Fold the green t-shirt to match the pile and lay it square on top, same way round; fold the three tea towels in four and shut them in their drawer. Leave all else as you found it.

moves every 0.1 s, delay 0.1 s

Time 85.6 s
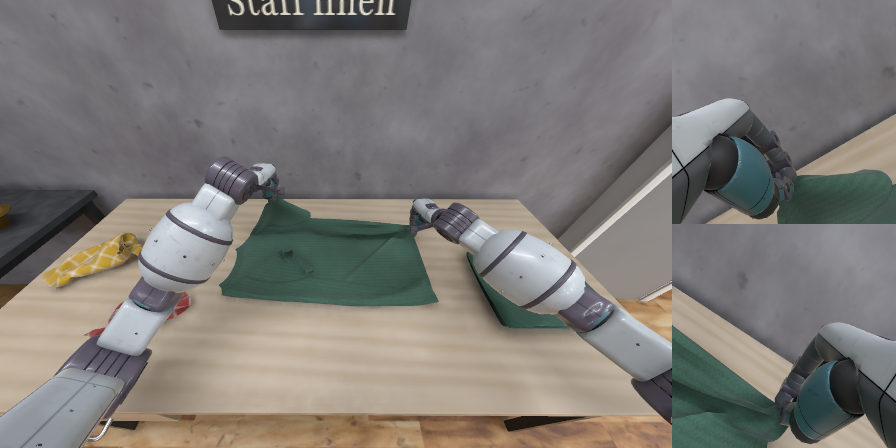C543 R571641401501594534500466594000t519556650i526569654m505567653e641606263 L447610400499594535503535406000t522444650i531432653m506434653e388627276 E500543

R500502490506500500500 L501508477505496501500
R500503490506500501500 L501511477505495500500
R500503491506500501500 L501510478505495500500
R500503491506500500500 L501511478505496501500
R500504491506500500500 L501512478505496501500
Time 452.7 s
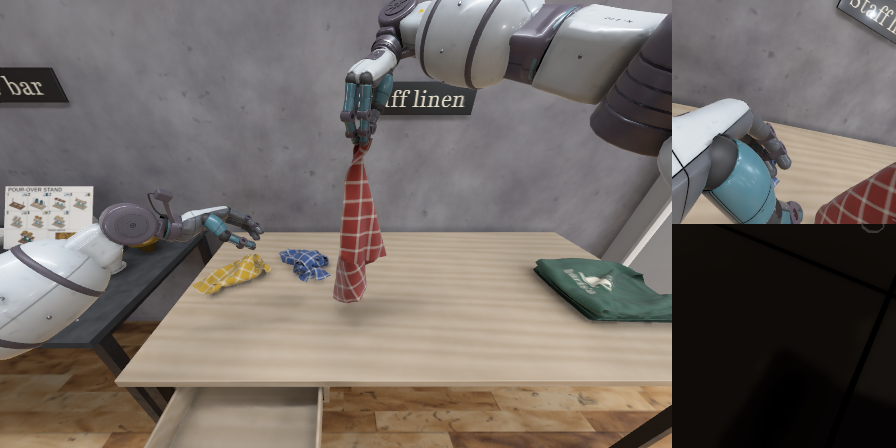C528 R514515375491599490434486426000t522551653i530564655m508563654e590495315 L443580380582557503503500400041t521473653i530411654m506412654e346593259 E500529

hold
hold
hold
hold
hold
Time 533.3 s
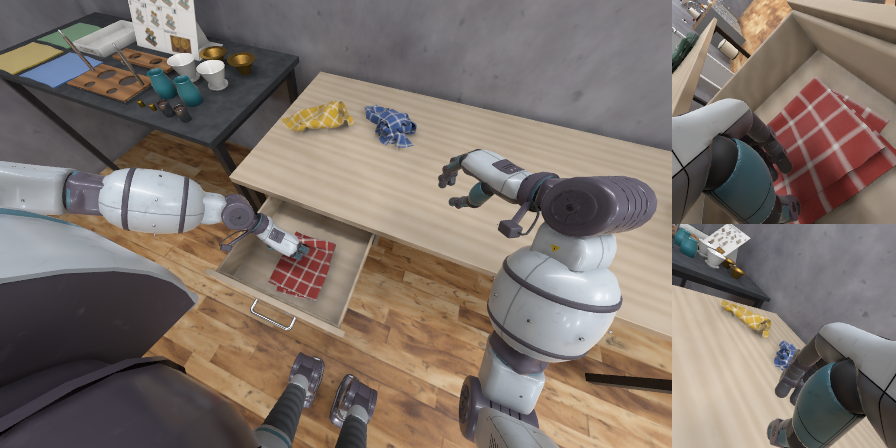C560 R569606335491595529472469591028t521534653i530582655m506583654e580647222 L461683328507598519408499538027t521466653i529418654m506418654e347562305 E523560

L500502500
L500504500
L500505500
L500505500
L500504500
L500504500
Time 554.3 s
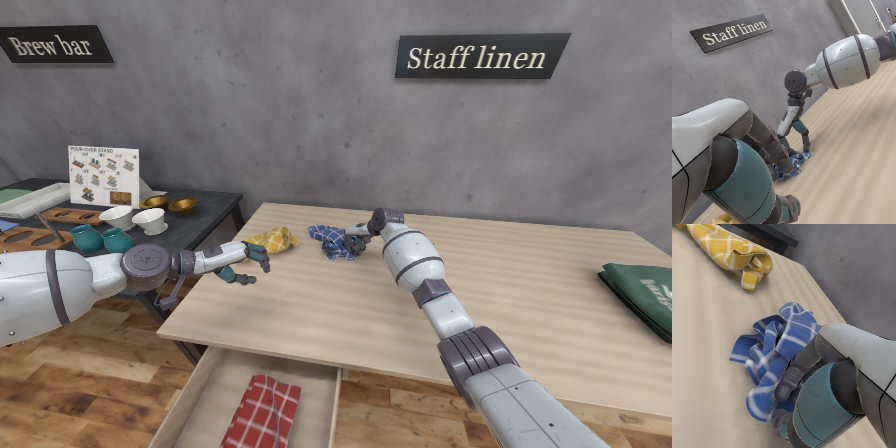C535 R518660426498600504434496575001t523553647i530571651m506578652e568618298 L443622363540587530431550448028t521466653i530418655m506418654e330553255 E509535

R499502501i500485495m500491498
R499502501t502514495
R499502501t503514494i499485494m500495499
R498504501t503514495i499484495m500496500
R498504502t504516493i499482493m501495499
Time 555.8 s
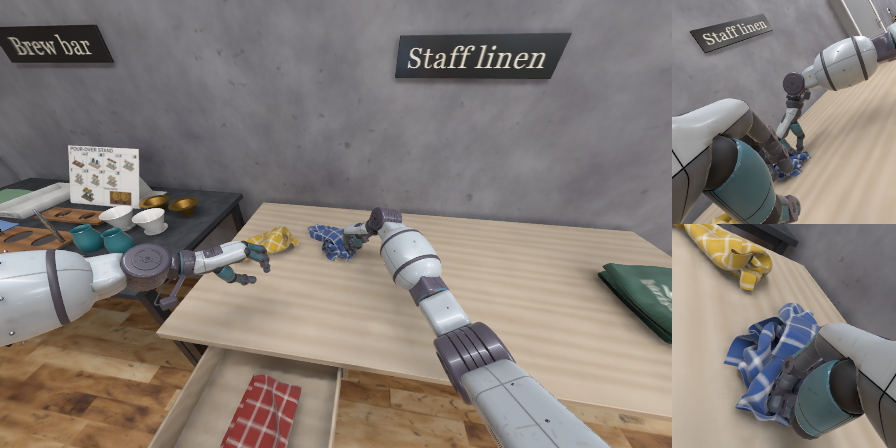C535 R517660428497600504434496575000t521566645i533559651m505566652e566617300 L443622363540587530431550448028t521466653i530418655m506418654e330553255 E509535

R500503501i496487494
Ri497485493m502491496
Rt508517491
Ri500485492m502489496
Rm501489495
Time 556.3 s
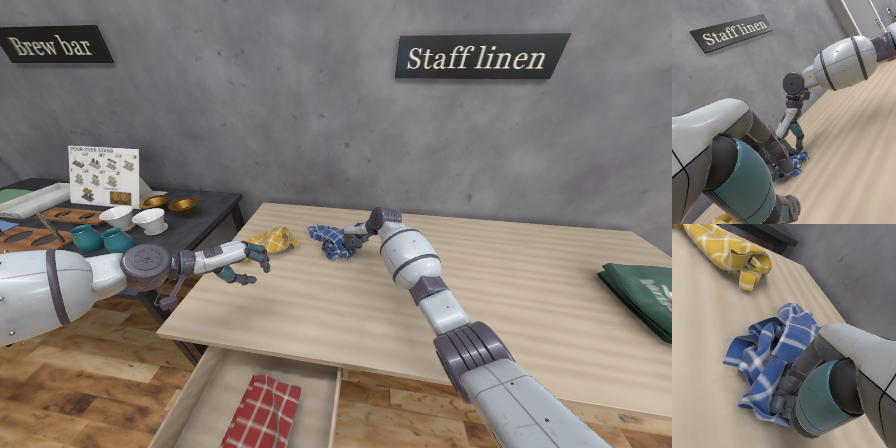C535 R517660428497600504434496575000t519566646i531559651m505567653e566617300 L443622363540587530431550448028t521466653i530418655m506418654e330553255 E509535

R500500500
R501498500t507517491
R501495499
R501489498500500501500
R501483497501500501500
R501479496501500501500 L500500500
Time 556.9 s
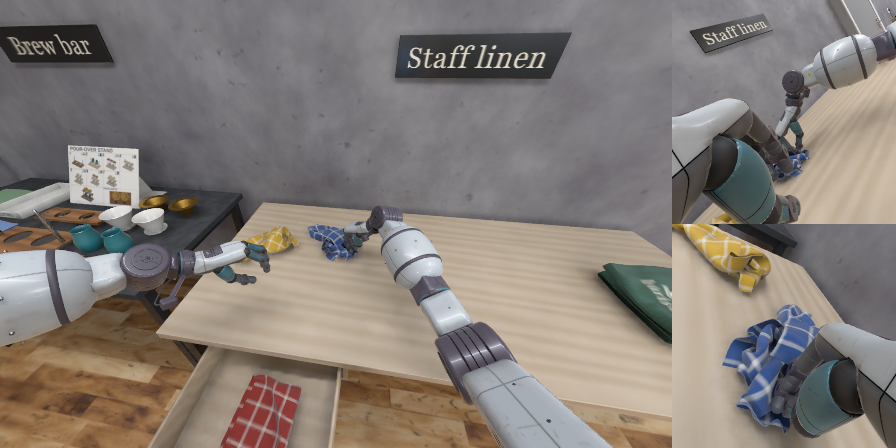C535 R517657427497600504434495575000t518566646i530559651m504567653e568617299 L443622363540587530431550448028t521466653i530418655m506418654e330553255 E509535

R501486497
hold
R501501500
Rt507517490
R500500500t505512494i500489495m502492497
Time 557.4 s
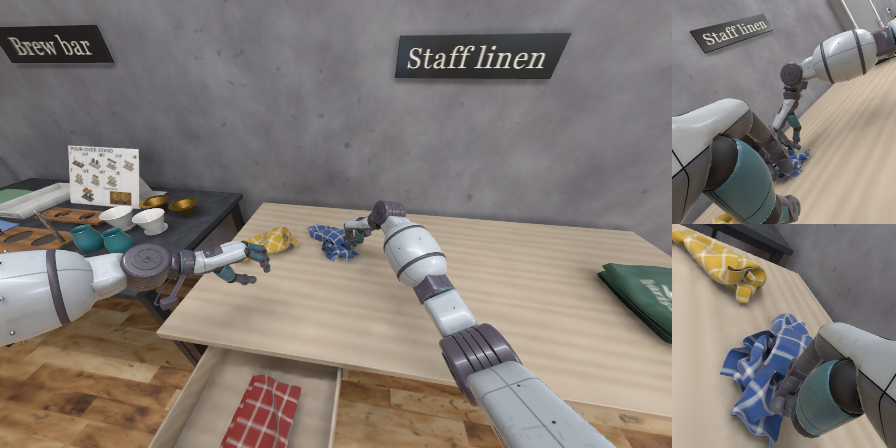C535 R517652426496600504434494575000t518566646i530559651m504567653e569617299 L443622363540587530431550448028t521466653i530418655m506418654e330553255 E509535

R500499499501500501500t504506496i500493497m501494498
R501497497503501503500t501489502i500506502m500504500
R504496495506502505500t499471505i499521505m499512501
R505496493508503506500t499466506i501520505m499514502
R505496492509503508500t499467507i503523506m499514503
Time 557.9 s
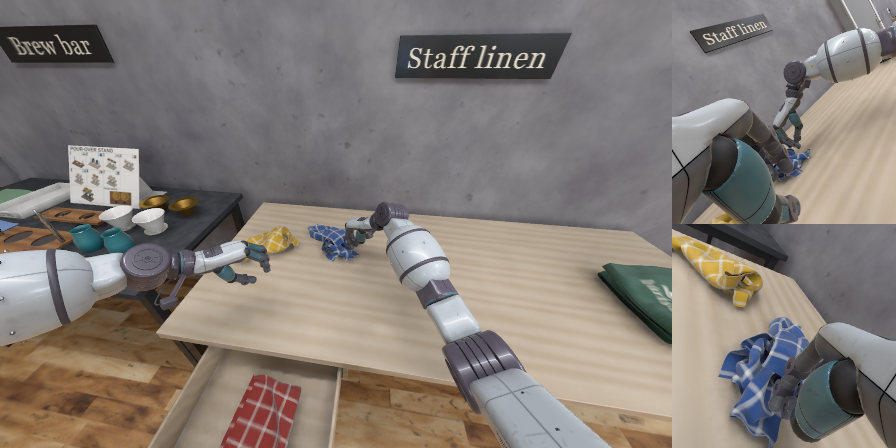C535 R518650425491599511436486576000t518555647i533567653m504574653e572623293 L443622363540587530431550448028t521466653i530418655m506418654e330553255 E509535

R506497492510503509500t500486502i500512502m501507501
R506499493511504509500i499506500m502503500
R505501493512504509500t502499501i498502499
R504503493512503508500t502500501i498500499
R505504494512503508500i498500499
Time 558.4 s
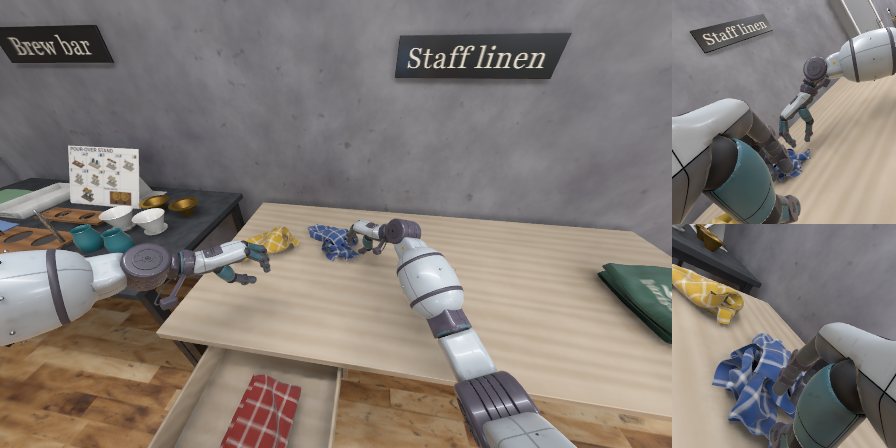C535 R520649422477592531445462574032t519531652i533584656m505583655e575636279 L443622363540587530431550448028t521466653i530418655m506418654e330553255 E509535

R504505494512504508500
R504507494512504508500
R503508495511503508500t501501501i499500500
R504508496510503507500e505511481
R503508497508503505500e511505486
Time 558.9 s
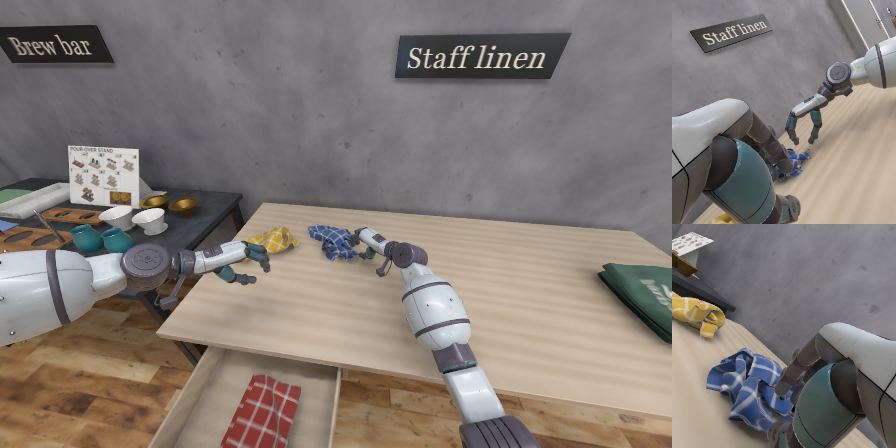C535 R522651420467580550456440567031t521532653i531584655m505583655e575644267 L443622363540587530431550448028t521466653i530418655m506418654e330553255 E509535

R502507498506502504500i499499499e513502491
R501504499504501503500e509500495
hold
hold
hold
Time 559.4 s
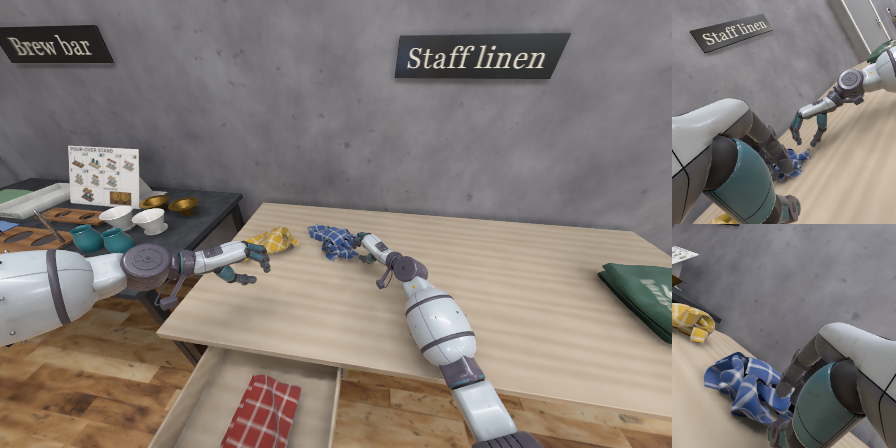C535 R523653420465574557461433563030t521533653i529583654m505583655e578645264 L443622363540587530431550448028t521466653i530418655m506418654e330553255 E509535

R500501500
R500501500
R500502500e507498501
R500503500e509497502
R501504500
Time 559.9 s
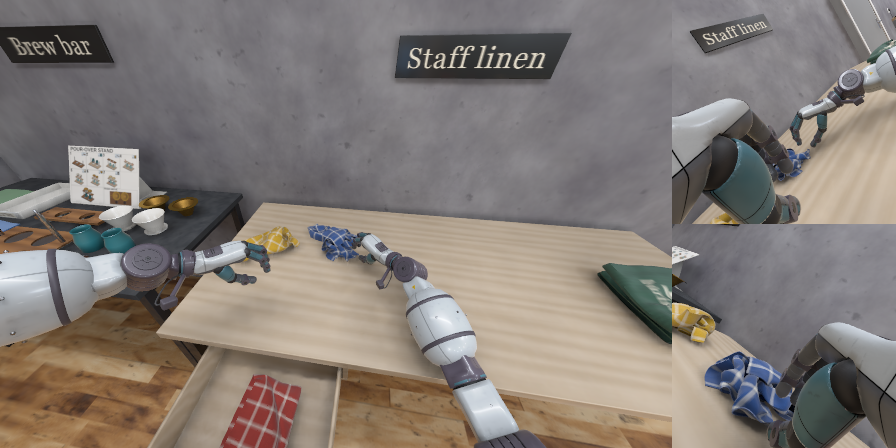C535 R523654420465574557461433563030t521533653i529583654m505583655e581644264 L443622363540587530431550448028t521466653i530418655m506418654e330553255 E509535

R500503500
R499504500
R499504500
R500504500
R500504500
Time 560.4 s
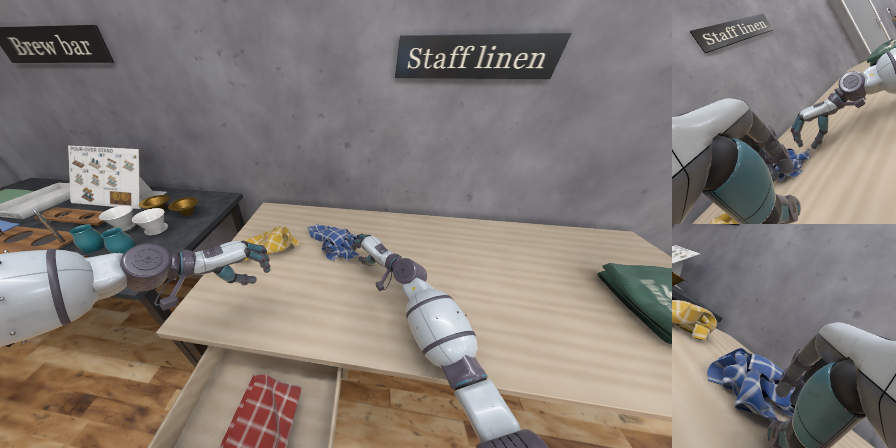C535 R523656420465574557461433563030t521533653i529583654m505583655e581644264 L443622363540587530431550448028t521466653i530418655m506418654e330553255 E509535

R500504500
R500500500
hold
Rt500497501
Rt500498500
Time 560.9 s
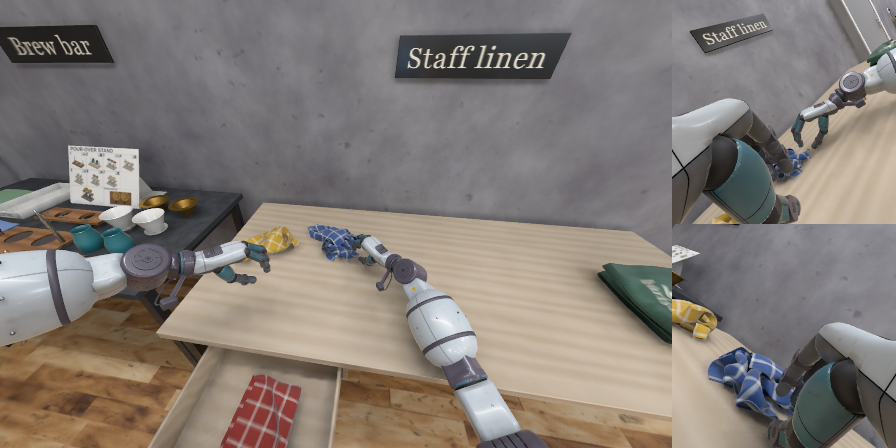C535 R523656420465574557461433563029t521533653i529583654m505583655e581644264 L443622363540587530431550448028t521466653i530418655m506418654e330553255 E509535

hold
R500500500
hold
hold
R500499500
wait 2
R498500502
R497500505t500501500
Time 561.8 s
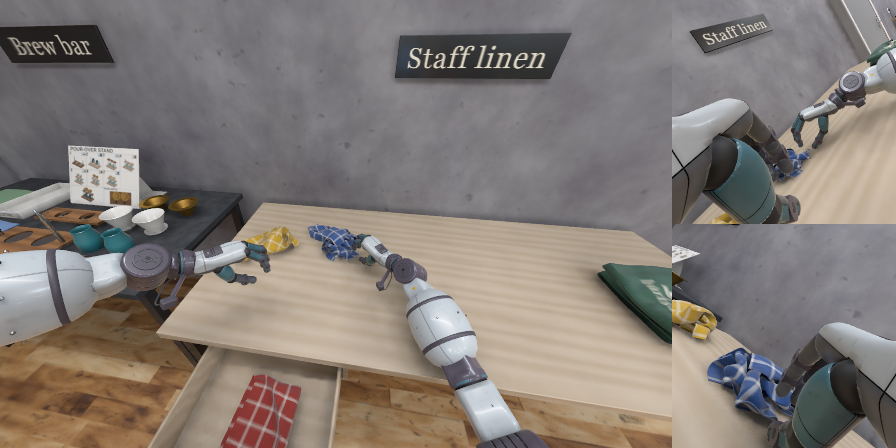C535 R523656420465574557461433563030t521532653i529583654m505583655e580644264 L443622363540587530431550448028t521466653i530418655m506418654e330553255 E509535

R496500506
R496500505
R496500505
R497500505
R497500505
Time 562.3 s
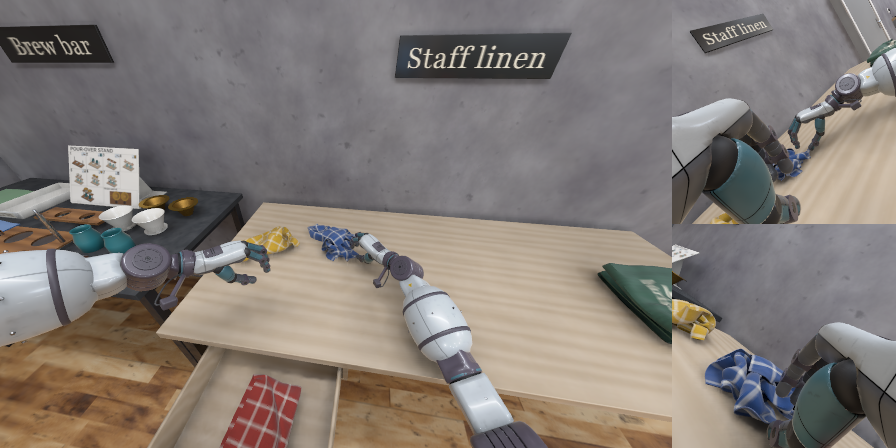C535 R521656423465574557461433563030t521533653i529583654m505583655e578643267 L443622363540587530431550448028t521466653i530418655m506418654e330553255 E509535

R497500505
R496500506
R496500506
R497500505
R497500504
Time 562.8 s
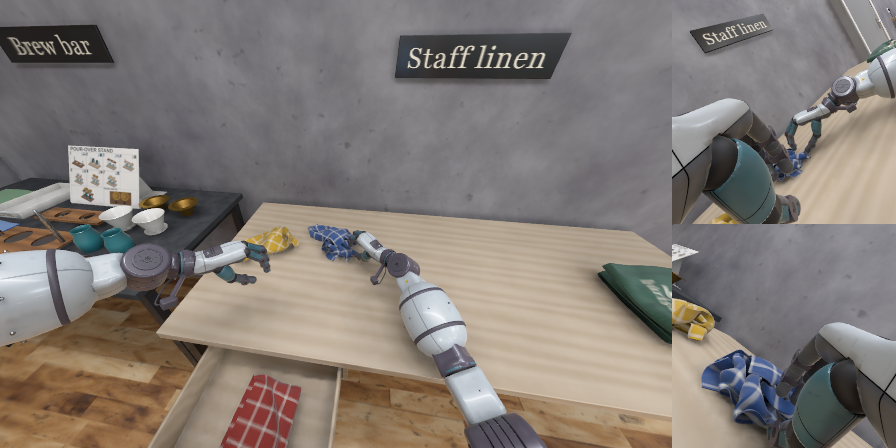C535 R519656426465574557461433563030t521533653i529583654m505583655e576642270 L443622363540587530431550448028t521466653i530418655m506418654e330553255 E509535

R498500503
hold
hold
hold
R500498501
R499496502
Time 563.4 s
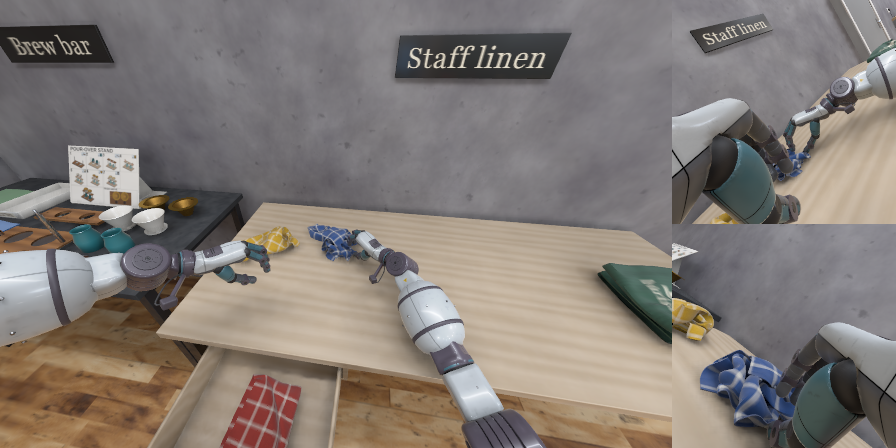C535 R518655427465574557461433563030t521533653i529583654m505583655e576641271 L443622363540587530431550448028t521466653i530418655m506418654e330553255 E509535

R498495503
R498495503
R498495503
R498496503
R497496503
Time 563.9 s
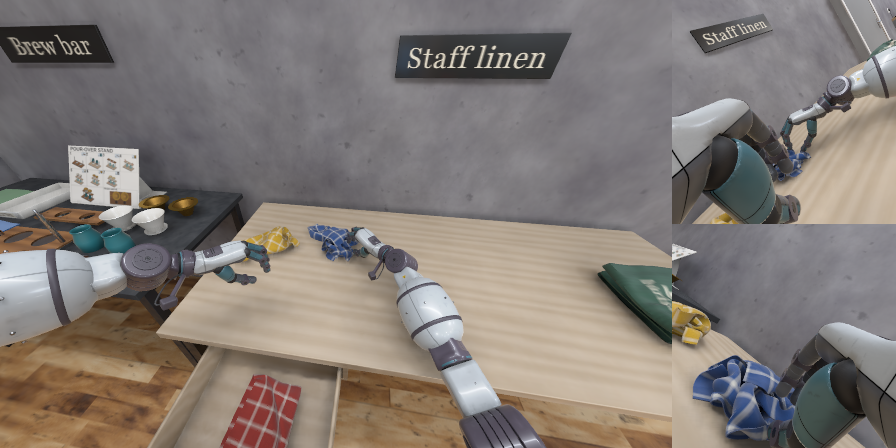C535 R517653429465574557461433563030t521533653i529583654m505583655e575640272 L443622363540587530431550448028t521466653i530418655m506418654e330553255 E509535

R498496503
R499497501
hold
hold
hold
R500500501498499499500t500503500i500498500m500496499
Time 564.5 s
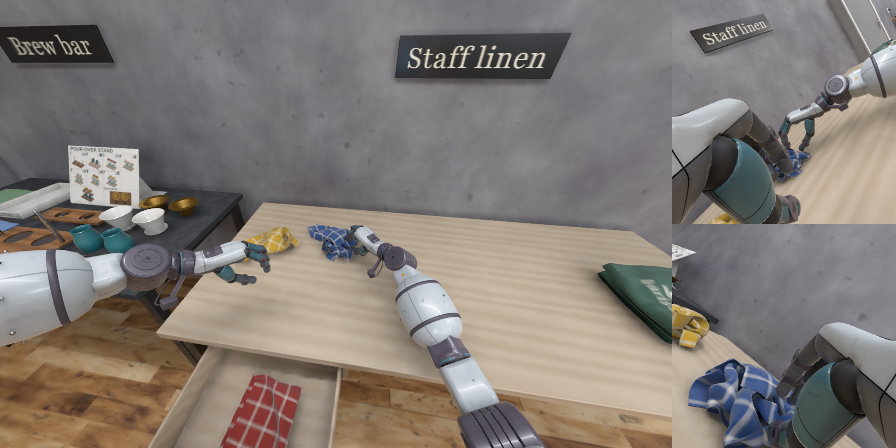C535 R517652429465574557461433563030t521533653i529583654m505583655e574640273 L443622363540587530431550448028t521466653i530418655m506418654e330553255 E509535

R500501501497498498500t500504500i500496500m500494499
R500501501496498497500t500504500m500495500
R500502500494498496500t500503500i500496500m500497500
R500500500493497495500t500503500i500498500m501500500
R500501500493496495500t501515496i500491497m501496498
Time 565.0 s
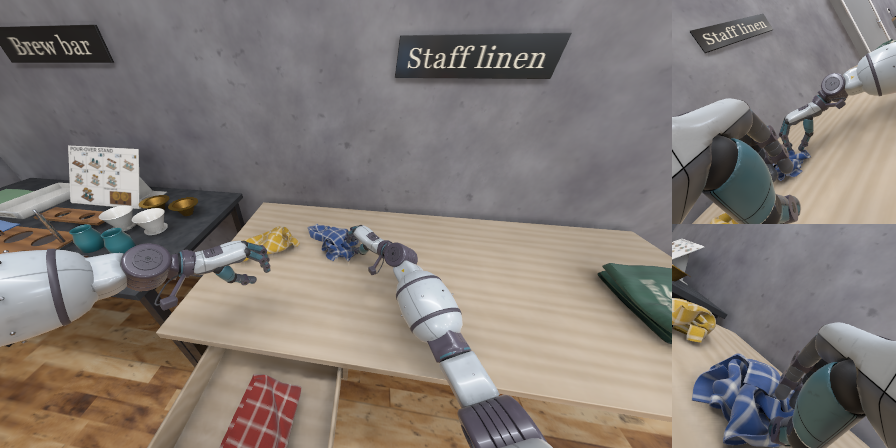C535 R517652429467580550456440567019t521538653i529578654m505578654e575637277 L443622363540587530431550448028t521466653i530418655m506418654e330553255 E509535

R500501501493496495500t500501500i500499500m500499500
R499502501492497495500t501506498i500496499m500498499
R499503501492497495500t499493502i500504502m500501501
R499502501493496495500m500501501
R499502501493496495500
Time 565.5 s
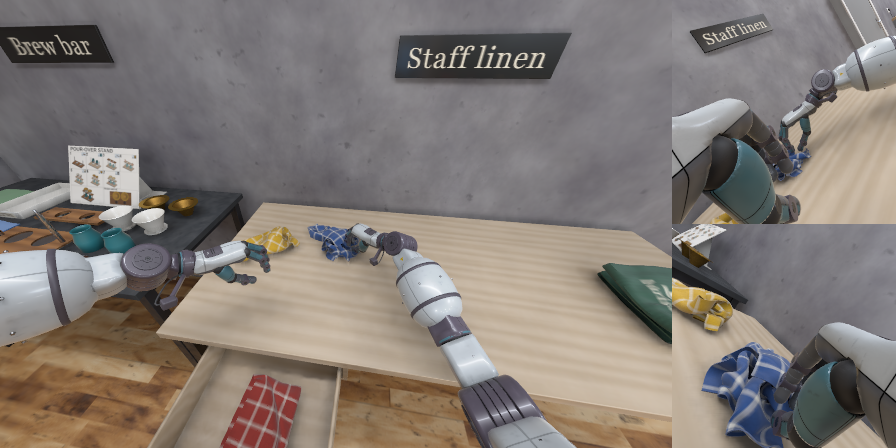C535 R516654429472589537446454571013t522543652i529575654m506576654e577631284 L443622363540587530431550448028t521466653i530418655m506418654e330553255 E509535

R499502501493497494500
R499503501493497494500
R499503501493497494500
R498503501493497494500
R498503501493497494500
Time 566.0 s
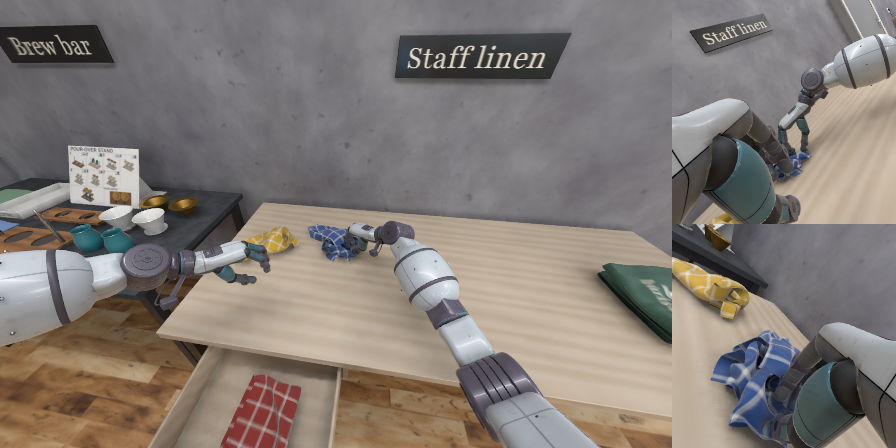C535 R516656429480595524438469572017t521539653i529577655m506577654e576624291 L443622363540587530431550448028t521466653i530418655m506418654e330553255 E509535

R499502502494497495500
R499503501494497495500
R500502501496498496500
R500501501497499498500
R500501500
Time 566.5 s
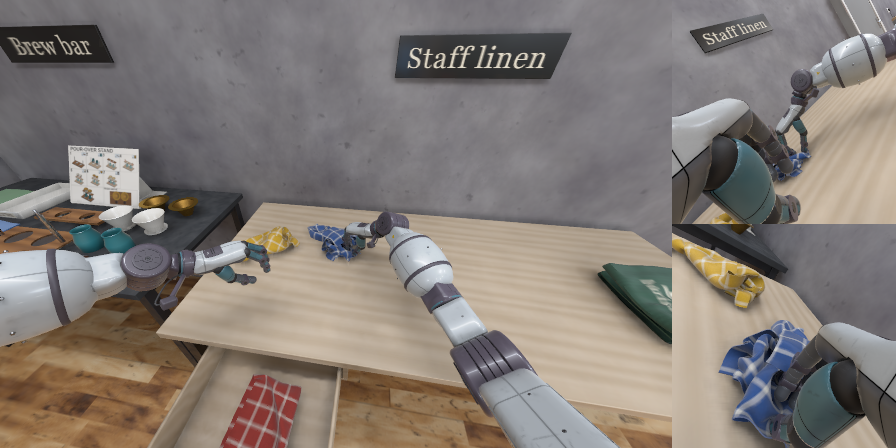C535 R516658429487598513432482571017t521539653i529577655m506577654e574618297 L443622363540587530431550448028t521466653i530418655m506418654e330553255 E509535

hold
hold
hold
hold
R502500498
R503501496
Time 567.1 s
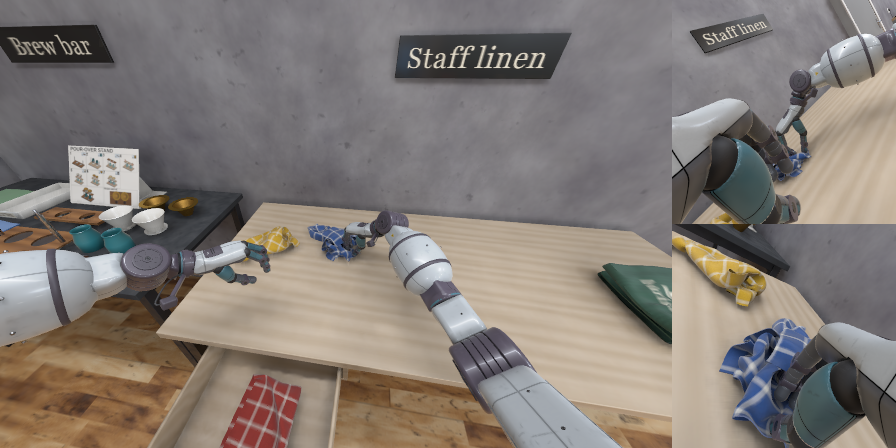C535 R516658428488598512432482571017t521539653i529577655m506577654e574618297 L443622363540587530431550448028t521466653i530418655m506418654e330553255 E509535

R503503497
R501504499
R500504501
R499504501
hold
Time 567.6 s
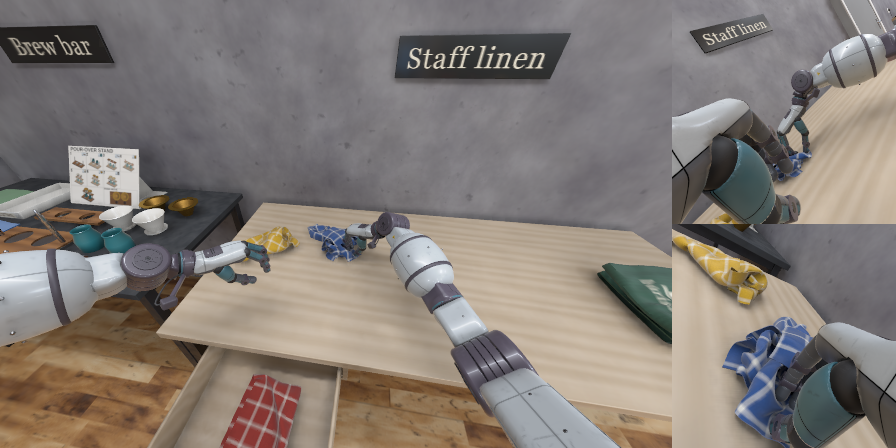C535 R517659428488598512432482571017t521539653i529577655m506577654e575619297 L443622363540587530431550448028t521466653i530418655m506418654e330553255 E509535

Rt501500500
R500503500
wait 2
Rt501499501i500501500m500502500
R503503499t501498501
R507503497i500502500
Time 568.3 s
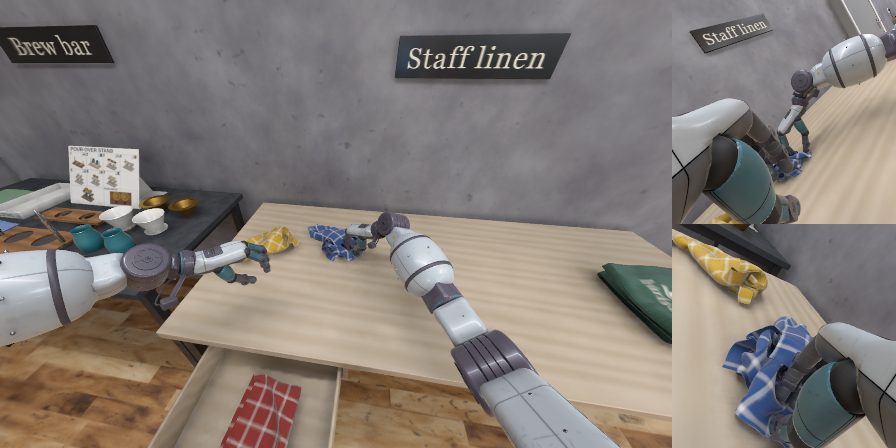C535 R517659428488598512432483571017t521540653i529577655m506578654e575619296 L443622363540587530431550448028t521466653i530418655m506418654e330553255 E509535

R509503495t501495500i500502500m500502500
R510503494i500501500m500501500
R509504495t499491501i500502500m500502500
R509504495t499491501m500501500
R509504495t498489501i500503500m500503500
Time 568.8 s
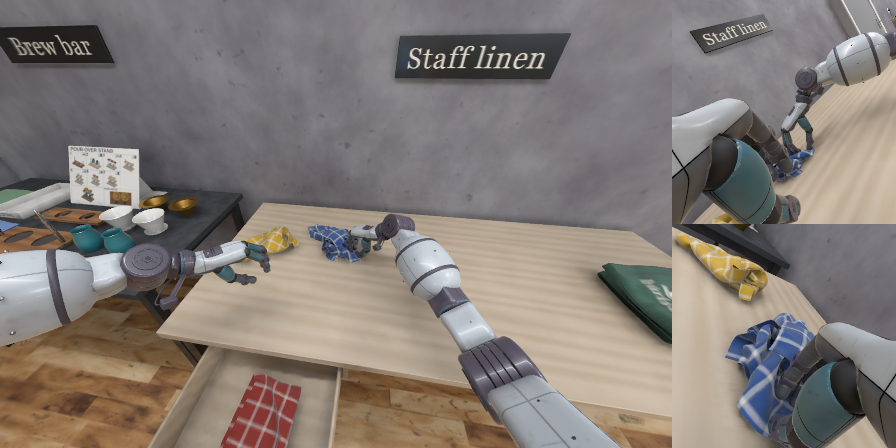C535 R522659425488598513432482571021t523539652i529580655m506581654e579621294 L443622363540587530431550448028t521466653i530418655m506418654e330553255 E509535

R510505495i500501500m500501500
R510505495t498487502i500503500m500503500
R510505495t498487502
R510505495t498484502i500504500m500504500
R511506494i500501500m500501500
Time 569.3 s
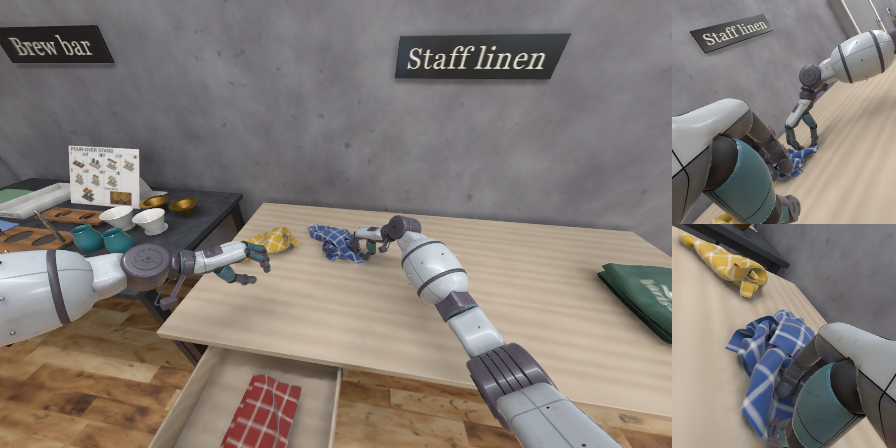C535 R526659423488598513432482571030t522533653i529584655m506584654e582622291 L443622363540586530431550448028t521466653i530418655m506418654e330553255 E509535

R511506494t498484501i500503500m500503500
R511506494i500501500m500501500
R510506495t498484501i500503500m500503500
R510506495
R510506494t498485501i500504500m500504500
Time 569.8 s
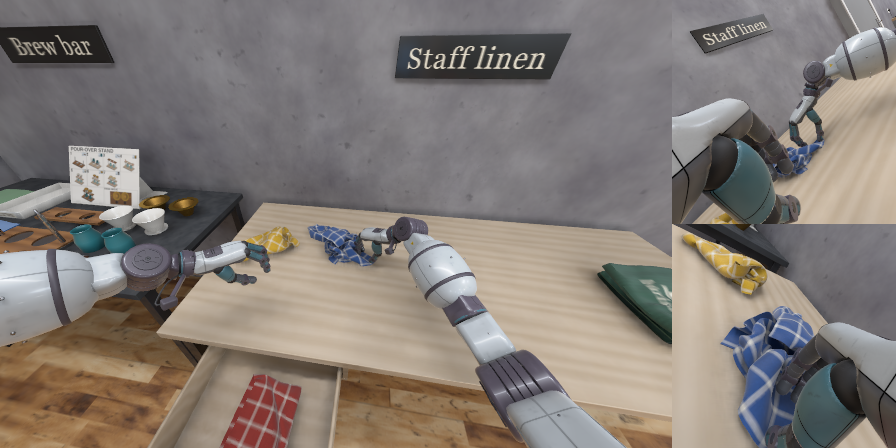C535 R531658420488598512432482572042t521525653i530588655m506588654e586623289 L443622363540586530431550448028t521466653i530418655m506418654e330553255 E509535

R510507494
R507506496
R504506499t499489500
R502506500
R502505499t499492500
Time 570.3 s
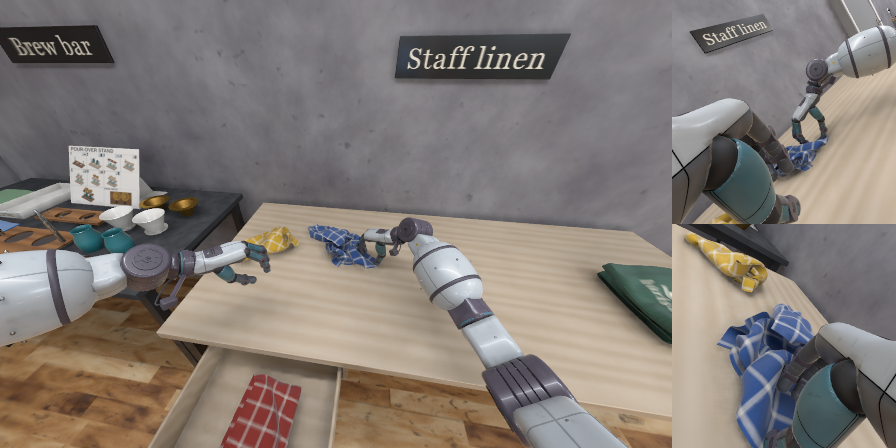C535 R533658419488599512432483572049t521522653i530591655m506591655e588624287 L443622363540587530431550448028t521466653i530418655m506418654e330553255 E509535

hold
Rt499494501
R501505500t499495501
Rt499496501
R501505500500500499500t499498500i500499500m500499500
R501506500498500498500t500500499
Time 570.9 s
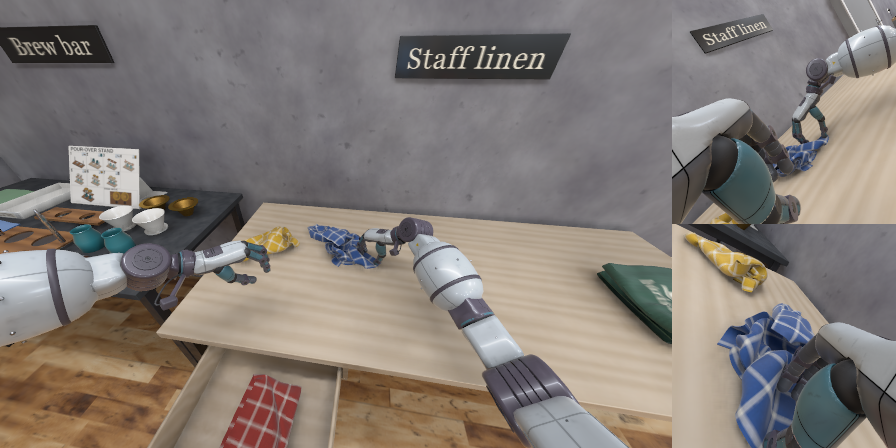C535 R533658419489599512432484572048t521522654i530590655m506591655e588624287 L443622363540587530431550448028t521466653i530418655m506418654e330553255 E509535

R500506500496501496500t500507499i500494499m500497499
R500506500496501495500t501516498i500489498m500495499
R499505500496501496500t501523496i500485497m500492498
R499505500495501496500t500498501i500505501m500502501
R499503501495501496500t499488502m500505501
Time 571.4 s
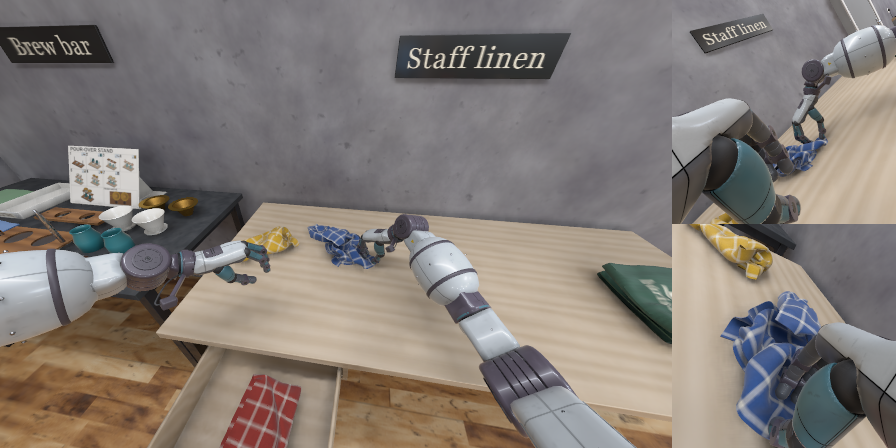C535 R534660418497600504433495574021t522540651i530579653m506584653e586620291 L443622363540587530431550448028t521466653i530418655m506418654e330553255 E509535

R500502500497501497500t499482503
Rt499487502
R502504499t499490501
Rt499491501i500501500
R501505500
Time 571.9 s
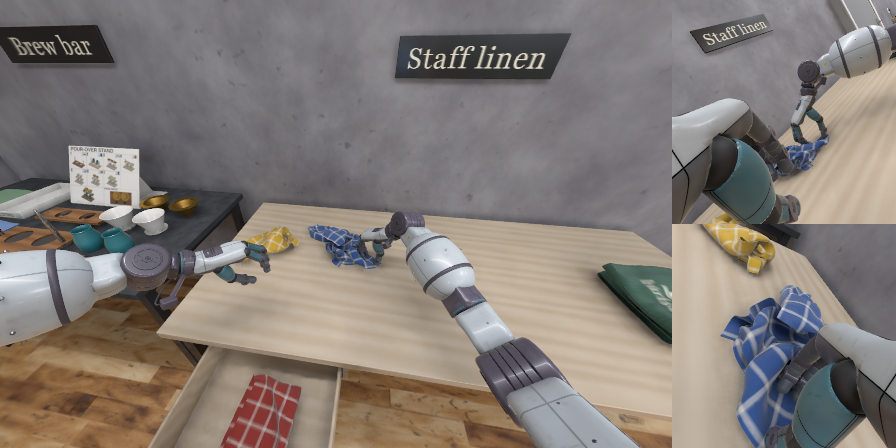C535 R534660418499600501433499574044t521525653i530589655m506590654e586619293 L443622363540587530431550448028t521466653i530418655m506418654e330553255 E509535

hold
Rt500495501
hold
Rt500496500
Rt500497500
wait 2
R502505499500500500500t500498500
R501505500499500499500
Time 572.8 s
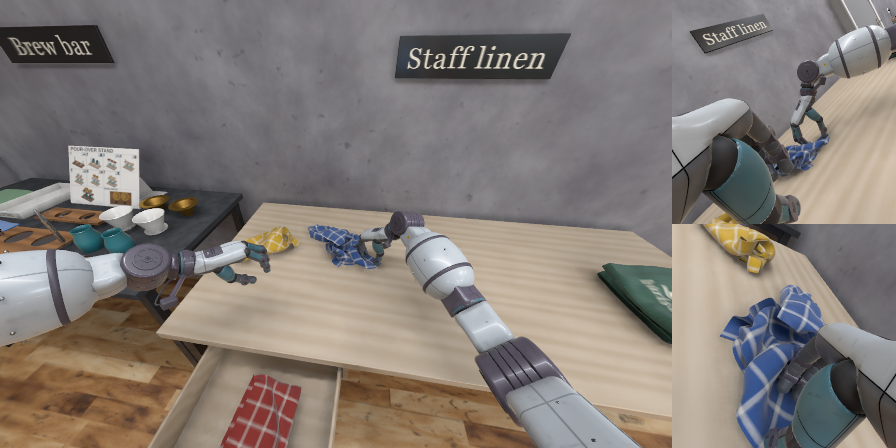C535 R533660418500600501433499574045t521524653i530589655m506590654e586619293 L443622363540587530431550448028t521466653i530418655m506418654e330553255 E509535

R501505500498500498500
R501505500499500499500t500499501
Rt500501500i500499500
Rt501508499i500496500m500498500
Rt501514498i500492499m500496499
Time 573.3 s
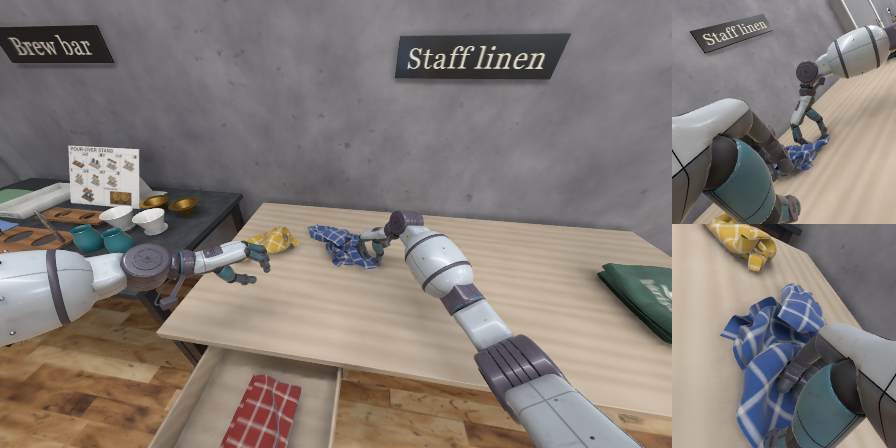C535 R533660418501600500433501574045t521524654i530589655m506590654e585618294 L443622363540587530431550448028t521466653i530418655m506418654e330553255 E509535

Rm500496499
Rt500505499m500497500
R501504499m500498500
Rt500498500i500499500
Rt499497501
Rt499497501i500501501
Rt500497501m500500501
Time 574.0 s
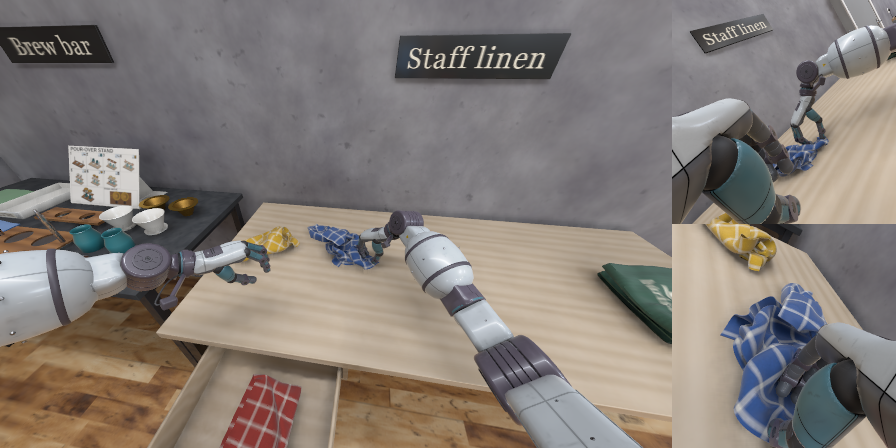C535 R533660418501600500433501574031t521533653i529583654m506585654e585618294 L443622363540587530431550448028t521466653i530418655m506418654e330553255 E509535

R501504500500500500500
R501505500m500499500
R501505499500500500500m500499500
hold
R501505500500500500500
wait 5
Rt500498500i500502500m500502500
R501505500499500500500t500499500m500501500
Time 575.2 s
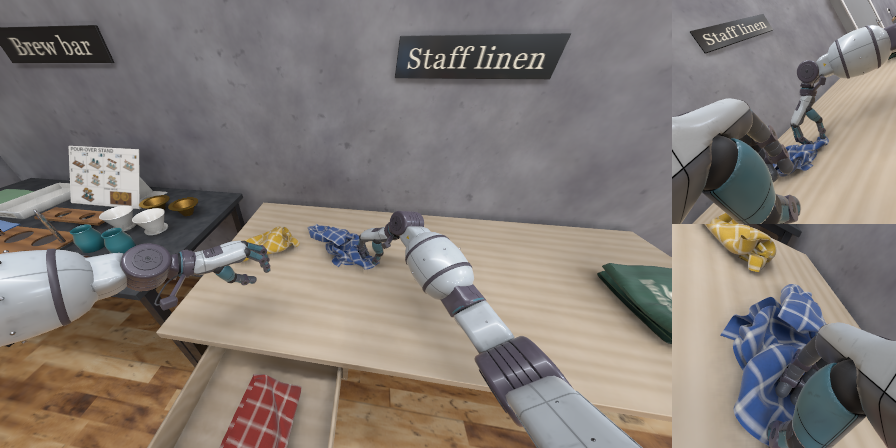C535 R534660418500600501433500574031t522532653i529582654m506584654e585619293 L443622363540587530431550448028t521466653i530418655m506418654e330553255 E509535

hold
R501504500t500501501i500499501m500497501
Rt501511498i500494499m500496499
R501505500t502526492i500484495m500491497
Rt503533489i500479493m500489496
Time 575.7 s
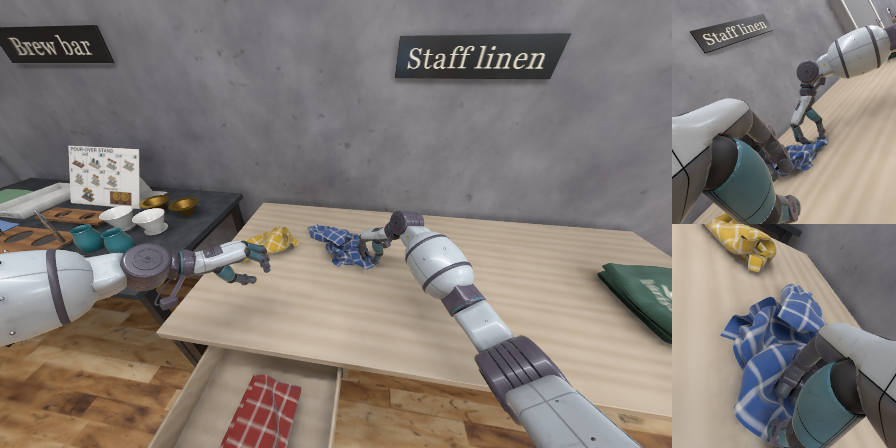C535 R534660418500600500433500574013t523544650i529576652m506580653e585618293 L443622363540587530431550448028t521466653i530418655m506418654e330553255 E509535

Rt503526490i500482494m501490497
Rm501493498
R500504500t502514495i500487496m500496500
Rt501509498i499490498m500498501
Rt500503500i499494499m500500501
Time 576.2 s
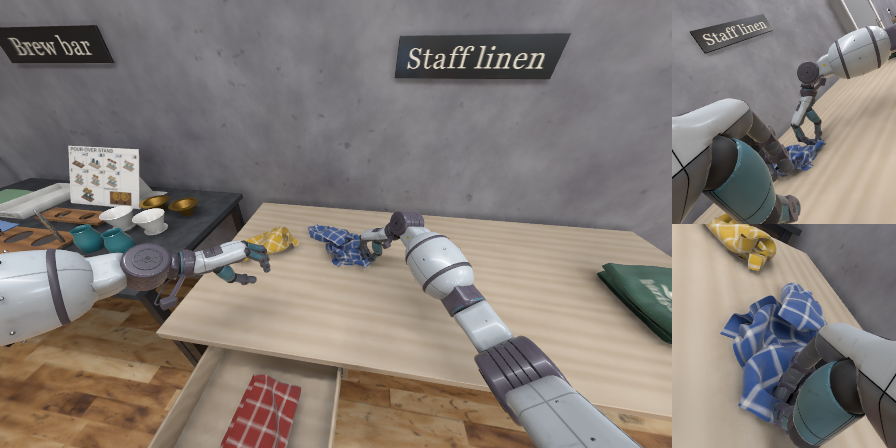C535 R534660418500600500433500574000t523552649i530571653m506571652e585618293 L443622363540587530431550448028t521466653i530418655m506418654e330553255 E509535

Rt499500501i500496500m500500501
Rt499499501i500497500m500501501
Rt499495502i500501501m500503502
Rt499494502i500504501
R501505499t500500501i500501500m500500501
Rt501511497i500494498m500497499
Rt503524490i500485494m500492497
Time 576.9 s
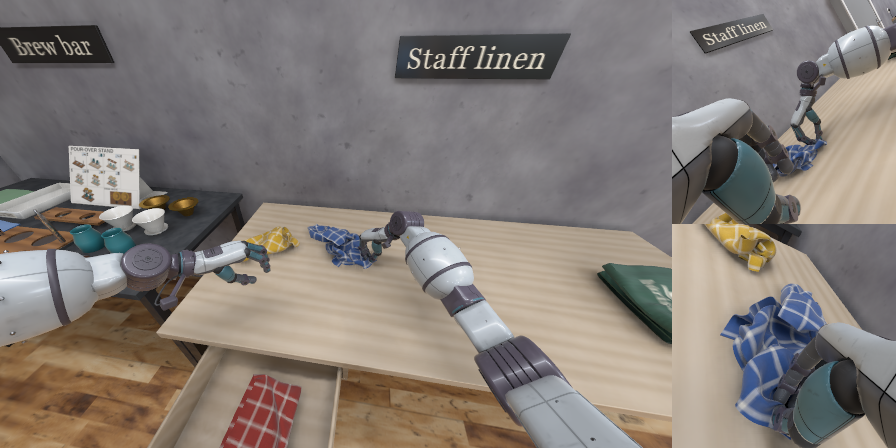C535 R534660418500600500433500574000t522550651i530570653m506571653e585618293 L443622363540587530431550448028t521466653i530418655m506418654e330553255 E509535

Rt504530486i499480492m500490496
Rt504527487i499481492
Rt504529486i500479492m500492497
Rt505531485i501478491
Rm501492496
Rt504532485i497478490m501492496
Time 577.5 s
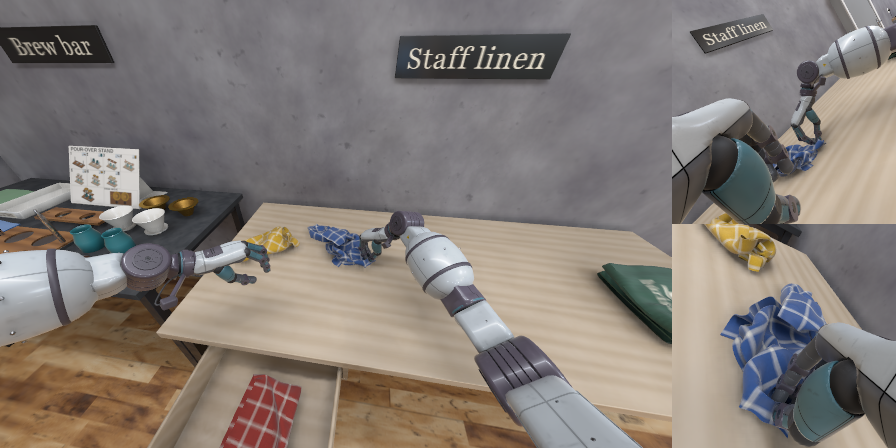C535 R534660418500600500433500574000t522552651i533569653m506567652e585618293 L443622363540587530431550448028t521466653i530418655m506418654e330553255 E509535

hold
R500504499
Ri489483492m500492496
hold
R501504500i492480491
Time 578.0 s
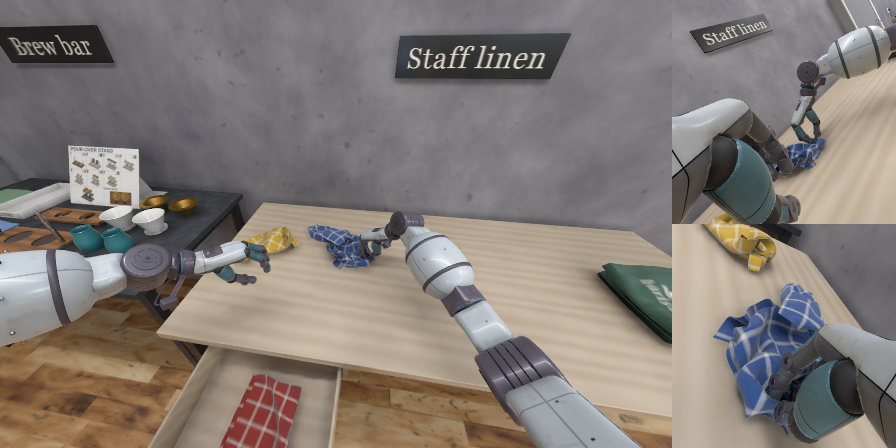C535 R533660418500600500433500574000t518555650i532568653m505567652e585618293 L443622363540587530431550448028t521466653i530418655m506418654e330553255 E509535

Ri499477490
hold
Rt508530485i500476489m502490496
Ri491481491
hold
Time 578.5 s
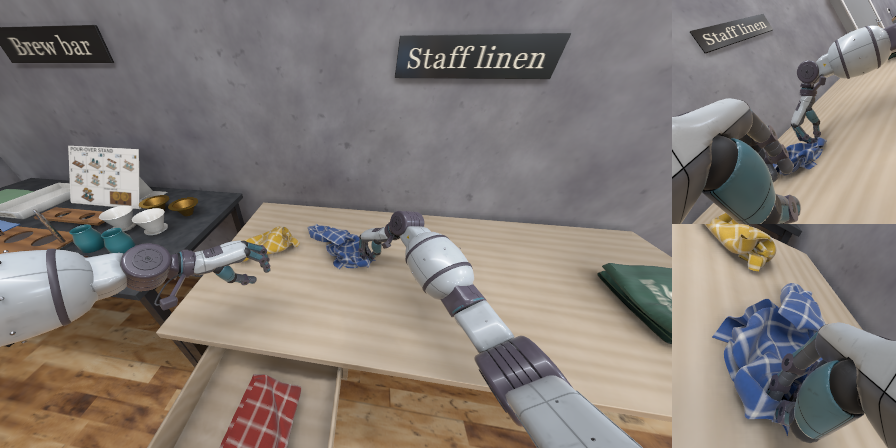C535 R533660418500600500433500574000t517556650i532567653m505568653e585618293 L443622363540587530431550448028t521466653i530418655m506418654e330553255 E509535

Ri500477489
hold
R500501501
R500499500500500500500t509530485i498477489m501488495
R500496499
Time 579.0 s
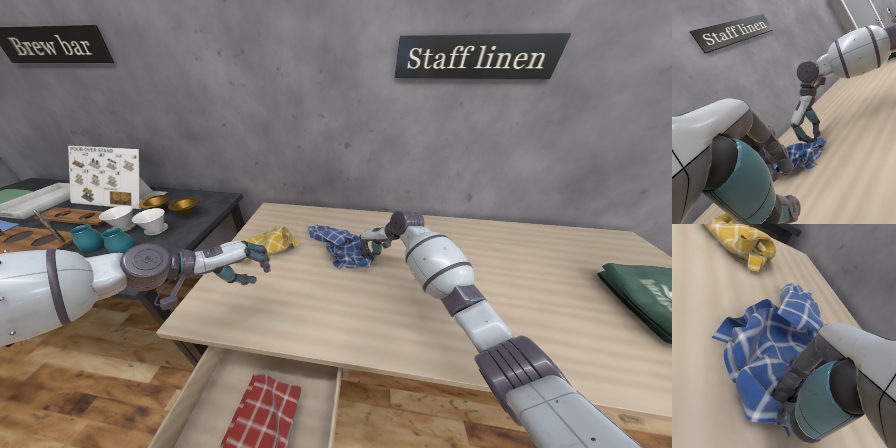C535 R533660418500600500433500574000t517555650i531567654m505568653e585618293 L443622363540587530431550448028t521466653i530418655m506418654e330553255 E509535

R501488497501500501500
R501481497502501501500
R501477496502501501500
R501476495502500502500
R501475493502500503500
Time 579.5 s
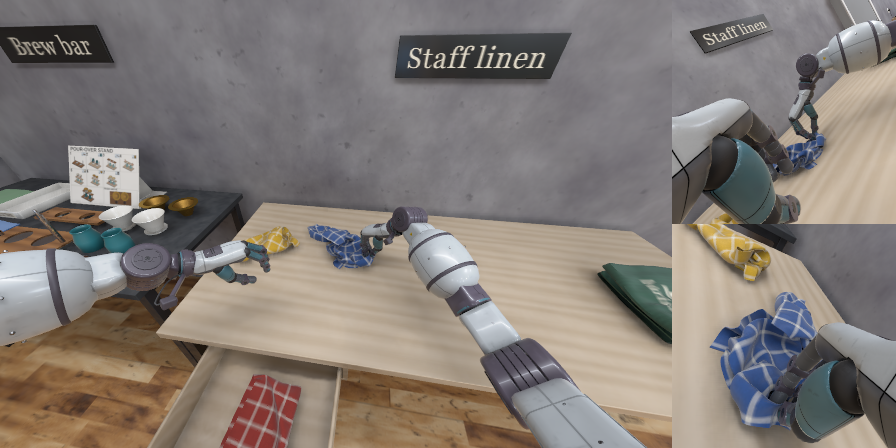C535 R534651416499600503434497575000t517555650i532567654m505568654e589618291 L443622363540587530431550448028t521466653i530418655m506418654e330553255 E509535

R501476492502500503500
R501476490503500503500
R501476489503500503500
R502476488503500503500
R502476488502500503500
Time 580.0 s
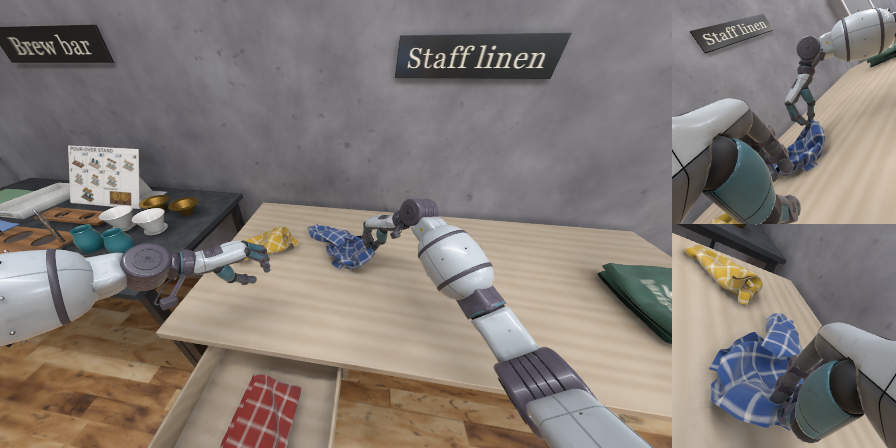C535 R534637412493599509434489575000t517555650i532567654m505568654e595620287 L443622363540587530431550448028t521466653i530418655m506418654e330553255 E509535

R501477487502499503500
R501477487503499503500
R502477487503500503500
R501477487502500503500
R502476487502500502500
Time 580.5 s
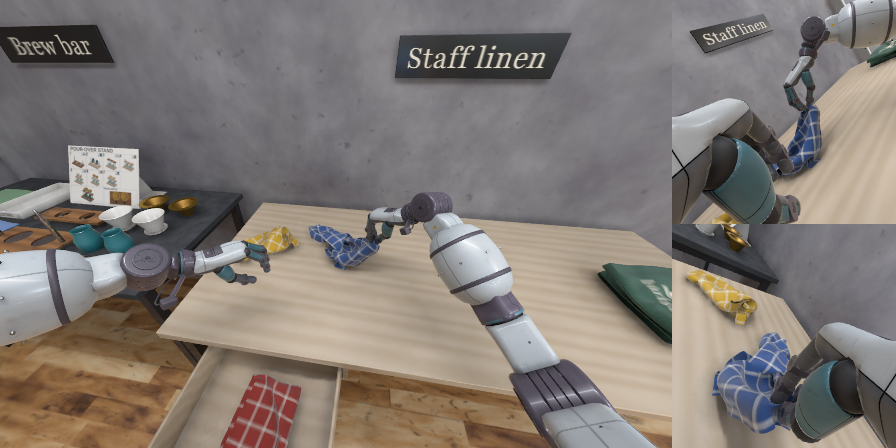C535 R535625405488598514435481574000t517555650i532567654m505568654e599621283 L443622363540587530431550448028t521466653i530418655m506418654e330553255 E509535

R502477487502499502500
R502477488502499503500
R503477488503499503500
R503477488503499503500
R503477487502499503500
